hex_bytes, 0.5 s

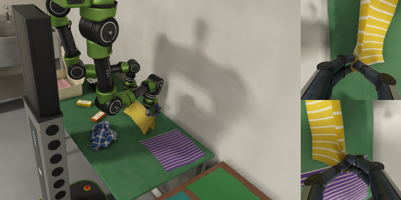R 112 944 1388, 34 90 26, 74 -43 51, 0, tips 0 -12 143, 12 -2 145, -12 0 144. L -22 943 1576, 34 90 26, -74 43 -51, 0, tips 0 12 144, 12 -1 147, -12 1 145. Base. Camera 1071, 4 52 85, 100 -9 0

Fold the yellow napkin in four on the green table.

77A74E5F16AF840AC4FFF80080080080080080080080880C8D169270C9577D5AD3FFF800800800800800800800800800800800800
